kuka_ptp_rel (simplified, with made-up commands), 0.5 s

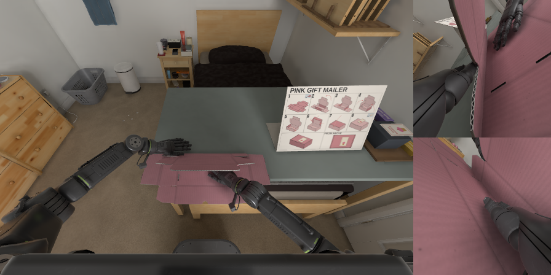R joints -2 31 -41 106 15 -28 7, 404 -58 763, 25 21 -95, 73 61 32, 25, tips 47 87 62, 23 120 81, 4 129 85, -14 121 82, -34 104 70. L joints 30 41 -50 80 101 -44 -74, 511 152 807, 16 -24 -96, -26 92 -28, 23, tips 44 -89 61, 23 -121 81, 4 -128 85, -15 -122 82, -34 -103 72. Torso joints 773. Base. Head 0 52. Camera 125 0 1436, 62 0 -79, 0 -100 0

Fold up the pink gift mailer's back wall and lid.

R: PTP_REL {A1 0.08, A2 -0.01, A3 -0.03, A4 -0.06, A5 0.06, A6 -0.01, A7 0.00}
R: GRIP(10.2)
R: SET_index({index_x -1.2, index_y -0.6, index_z 0.7})
R: SET_middle({middle_x -0.2, middle_y -2.0, middle_z 1.1})
L: PTP_REL {A1 9.09, A2 -5.29, A3 -0.85, A4 -11.25, A5 0.99, A6 -8.55, A7 4.97}
L: GRIP(27.2)
L: SET_thumb({thumb_x 2.8, thumb_y 2.1, thumb_z 0.9})
